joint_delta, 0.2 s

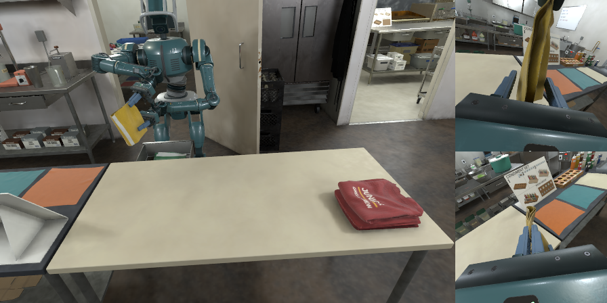R joints 99 11 -103 94 38 -108 -68, 579 -89 1103, 76 -52 -40, -57 -82 0, 4. L joints 42 11 -67 90 -30 -40 71, 581 -95 984, 88 -47 -9, -47 -88 0, 58. Torso joints 423. Base. Camera 1708 356 1524, -85 0 -53, 2 100 -5

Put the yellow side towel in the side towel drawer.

R500500500500500500500496 B500500500
